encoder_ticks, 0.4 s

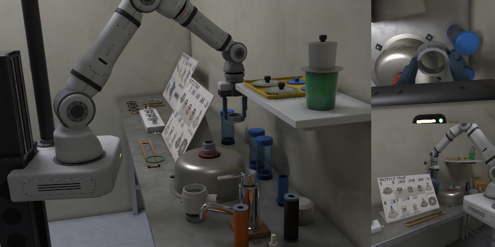R joints -21 32 96 0 52 -73, 578 203 1011, -1 0 -100, 100 7 -1, 56. Torso joints 546. Base. Camera 387 -1383 1450, 1 96 -28, 100 -2 -5
1806,2414,3144,2053,2638,1216,56,546,0,0,2048

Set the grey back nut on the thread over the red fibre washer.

1867,2344,3282,2050,2571,684,45,546,0,0,2048
